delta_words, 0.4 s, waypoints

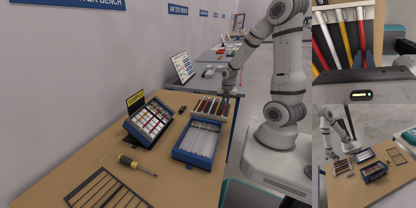R 421 497 860, 0 100 -2, 87 -1 -49, 11. Base. Camera 532, -4 46 89, 100 8 0

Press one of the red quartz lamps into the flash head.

R up 17 close 11 B500500500
